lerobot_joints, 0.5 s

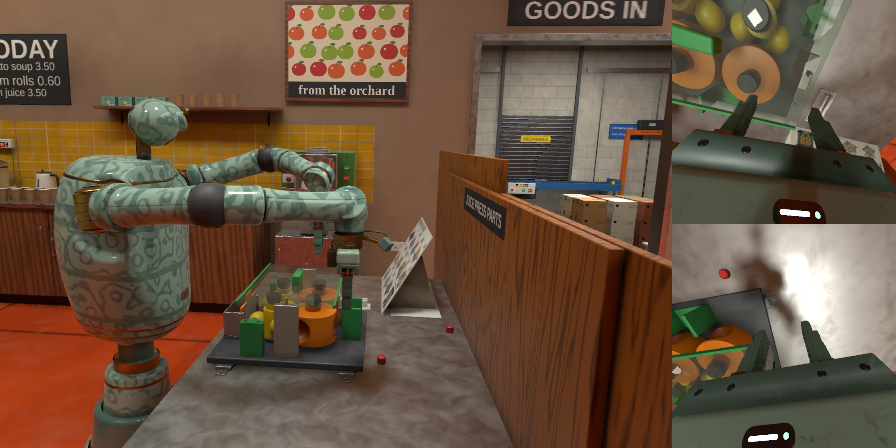R joints 102 29 -102 55 -114 106 -8, 609 -275 1069, 0 -2 -100, 0 -100 2, 47. L joints 116 21 -112 82 -98 94 -153, 523 107 1102, 1 1 -100, 0 100 1, 72. Torso joints 379. Base. Camera 607 -1311 1418, -2 99 -17, 100 3 2
{"right_j1.pos": 102.3, "right_j2.pos": 29.1, "right_j3.pos": -102.0, "right_j4.pos": 55.4, "right_j5.pos": -114.2, "right_j6.pos": 105.6, "right_j7.pos": -8.1, "right_grip.pos": 43, "left_j1.pos": 115.8, "left_j2.pos": 20.7, "left_j3.pos": -112.2, "left_j4.pos": 82.4, "left_j5.pos": -97.7, "left_j6.pos": 94.4, "left_j7.pos": -152.7, "left_grip.pos": 65, "t1.pos": 379.3, "forward.pos": 0.0, "left.pos": 0.0, "turn_left.pos": 0.0}

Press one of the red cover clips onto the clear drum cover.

{"right_j1.pos": 102.4, "right_j2.pos": 29.4, "right_j3.pos": -102.0, "right_j4.pos": 56.0, "right_j5.pos": -114.3, "right_j6.pos": 105.6, "right_j7.pos": -7.9, "right_grip.pos": 43, "left_j1.pos": 115.9, "left_j2.pos": 20.8, "left_j3.pos": -112.1, "left_j4.pos": 82.7, "left_j5.pos": -97.7, "left_j6.pos": 94.4, "left_j7.pos": -152.4, "left_grip.pos": 65, "t1.pos": 379.3, "forward.pos": 39.0, "left.pos": -2.9, "turn_left.pos": 8.9}
